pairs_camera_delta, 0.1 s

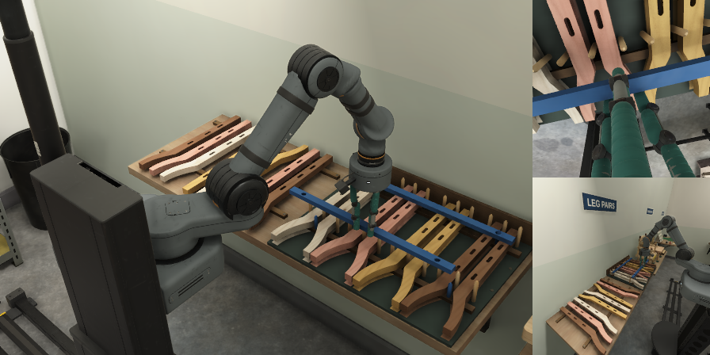R 253 122 1614, 4 82 57, 98 9 -20, 33. Base. Camera 1159, -5 -82 -57

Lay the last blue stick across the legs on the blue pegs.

position x=+26 y=+19 z=-14 rotation rx=-0.1 ry=+0.3 rz=-0.3 grip=-12
